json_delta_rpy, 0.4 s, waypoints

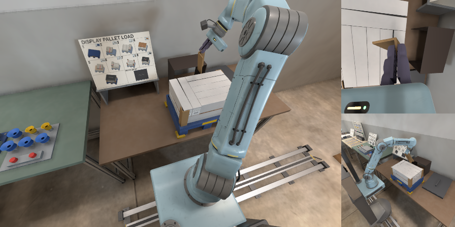R 567 -167 455, 15 53 -84, 91 26 33, 3. Base. Camera 11 164 771, 57 -17 -80, -29 -96 0

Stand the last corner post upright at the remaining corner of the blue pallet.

{"arm": {"position": {"x": 95.0, "y": 133.0, "z": 1.9}, "rotation": {"roll": 11.7, "pitch": 21.7, "yaw": -7.9}, "grip": 0.00}, "base": {"forward": 0.0, "left": 0.1, "turn_left": 0.0}}
